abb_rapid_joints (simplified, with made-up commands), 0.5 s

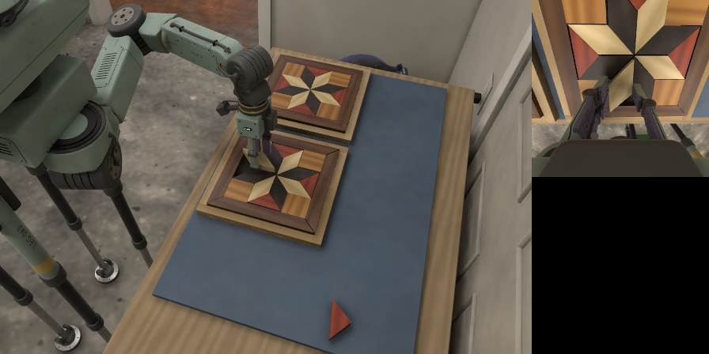R joints -107 97 72 130 -106 -95 -25, 503 224 71, 6 -3 -100, -1 -100 3, 38. Torso joints 609. Base. Camera 735 -426 878, -19 58 -79, 95 31 0
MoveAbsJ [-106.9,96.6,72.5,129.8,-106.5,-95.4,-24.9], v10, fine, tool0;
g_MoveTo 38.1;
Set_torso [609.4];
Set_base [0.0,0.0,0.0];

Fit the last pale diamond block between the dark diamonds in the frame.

MoveAbsJ [-104.0,97.7,75.2,129.0,-105.3,-96.3,-26.5], v30, fine, tool0;
g_MoveTo 34.8;
Set_base [0.0,0.2,0.0];
